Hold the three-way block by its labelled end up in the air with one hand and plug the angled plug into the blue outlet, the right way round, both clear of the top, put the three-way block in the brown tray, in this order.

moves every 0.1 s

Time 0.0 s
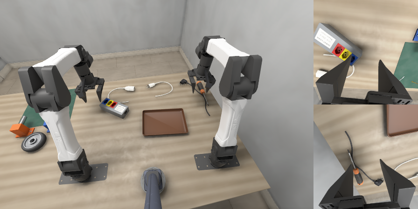C551 R562634377500600497400499491075 L415638364501600499400501491075

hold
R500501504501499501500
R499502511502496502490
R497504522504492503500
R495507533506487505492
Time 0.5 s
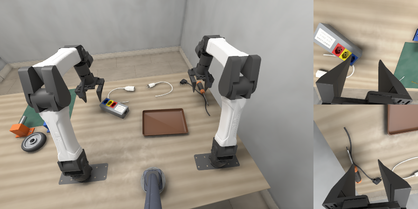C551 R561635380498600500401498486065 L415638364501600499400501491075

R495511540508484506500
R494513543509483506493
R495513544509483506500
R496513545510483506492
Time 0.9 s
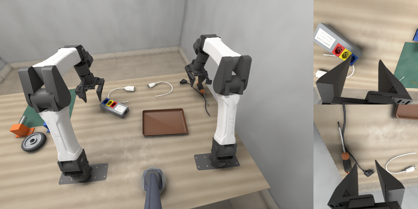C551 R559638396489599510407493464050 L415638364501600499400501491075

R497513544510482505500
R497513543510482504493
R496514541511483504500
R496515539511484503497
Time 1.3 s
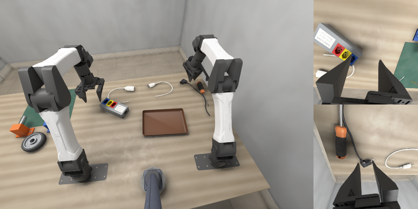C551 R558643413480596521419496442035 L415638364501600499400501491075

R497513532509486502500
R498510524506490502500
R499506515503494502500
R499505507501497501500
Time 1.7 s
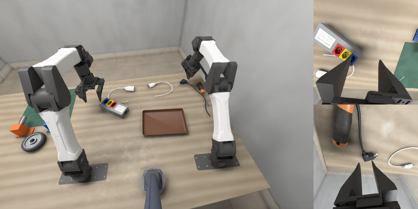C551 R557645422474593527428500431032 L415638364501600499400501491075

R500504502
hold
hold
R500507500500499501500
R501512499500497501500
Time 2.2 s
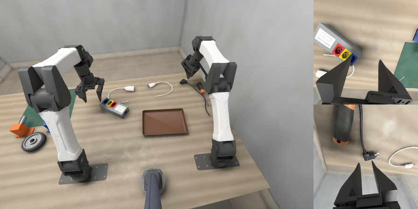C551 R557646423474592528428501430032 L415638364501600499400501491075

R501518498501496501500
R502520498502496501500
R502516500503496501500
R501512502
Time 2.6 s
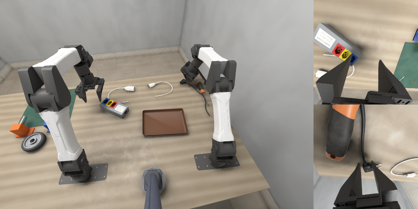C551 R557657421472593524432499427032 L415638364501600499400501491075

R501509503503499501500
R501509501502500501488
R501512501501500501500
hold
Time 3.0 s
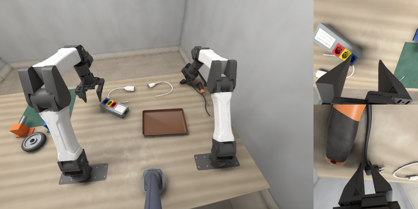C551 R558659423472592527432501427020 L415638364501600499400501491075

hold
R499512497498499500480
hold
hold
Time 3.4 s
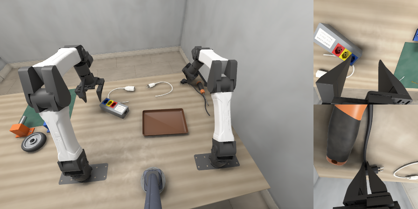C551 R558659423472592528432502426008 L415638364501600499400501491075

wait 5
R498508495498500502500 L503499500500501499500
R495505495500500503500 L508498500501502497500
R489500493501499505500 L515496500502503494500
R483496491502499506500 L521493500503504492500
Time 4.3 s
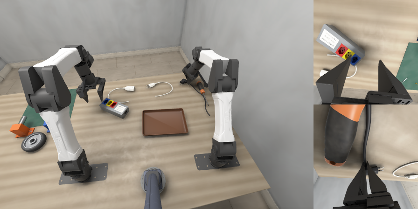C551 R557659423470591530432502426008 L417638364505600499400505492075

R474493489501500505500 L526490499504506490500
R467490488 L527489498504506489493
R469481489500499501500 L527489497504506489500
R476469490500499499500 L526489497504506490500
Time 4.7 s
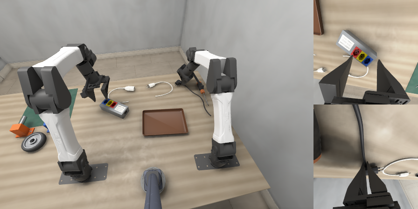C551 R546657418467590528433499426008 L428635363520598503402520500068

R484456491499500498500 L526489497504507490500
R486448494500499497500 L526489497504507490496
R483449493502495497500 L526488497504507489500
R480459489504491497500 L525488496504507489500
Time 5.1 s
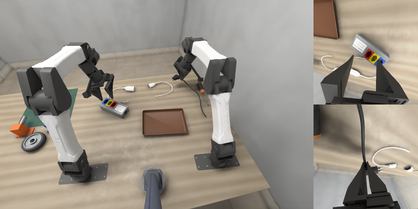C551 R540641414470592525436500423008 L438631363534594504406533509064

R477470485505486498500 L525487495504507489500
R475474484507483498500 L525486494504506490496
R474475482508481498500 L525485493504506490500
R473475481509481499500 L525485492504507489500
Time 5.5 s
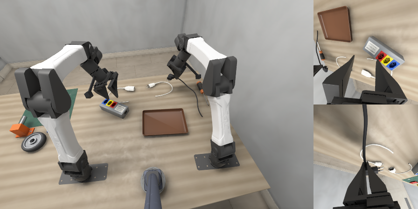C551 R531635408468591524453506412008 L446627361544589505411543516060

R474476481509481499500 L525484492504507489500
R475478480509481499500 L524484492503507489496
R475480478509481499500 L523485491503507489500
R475481476509480499500 L522484489503507489500
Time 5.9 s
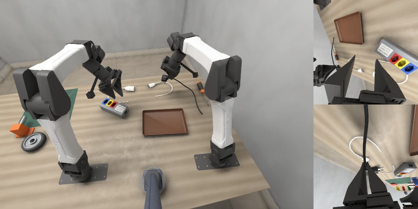C551 R520628399463590524480517404008 L456621358558581503421556526056

R476480476510480500500 L522483488504507489500
R477479478510480500500 L522483487504507489496
R479479477510481500500 L521483487503507489500
R480480476510481500500 L520483487503508489500
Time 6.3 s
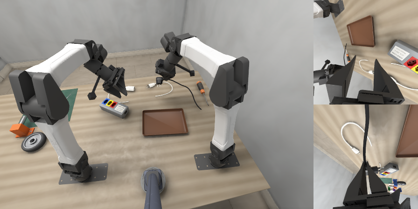C551 R512622390458588524505528404008 L464616354569572500432565534052

R481482473509480501500 L519483487503508490500
R482483473509480501500 L518482487502507490496
R482484471510481501500 L518481486502507489500
R482486470510481501500 L517481485502507489500
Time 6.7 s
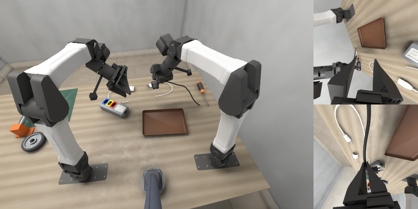C551 R506618381453586521526537411008 L470611350577564496443572540048

R484487470510481501500 L516481484503507489500
R486488470511481501500 L515482483502507490497
R487488469511481501500 L511485486502506492500
R488489469510481501500 L508490489501504494500
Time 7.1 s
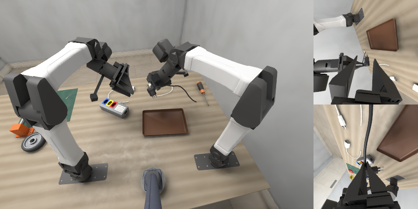C551 R500614367448583519550548428008 L476604345584553491456577546045

R489489469510481502500 L505493493
R490491470511481502500
R491491470511481502500
R492492473509483502500
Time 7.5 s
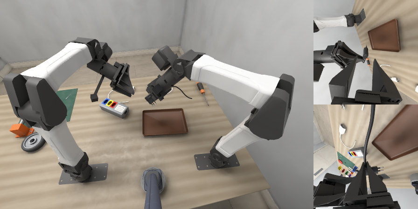C551 R496612355443581515565555448008 L477604345585552490457578547045

R494493479508486502500
R496495485506491502500
R497495492504495502500
hold
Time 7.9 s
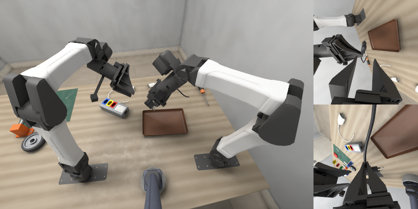C551 R495611350441580513570558458008 L477604345585552490457578547045

R498496499
hold
hold
hold
L505498496501501498497
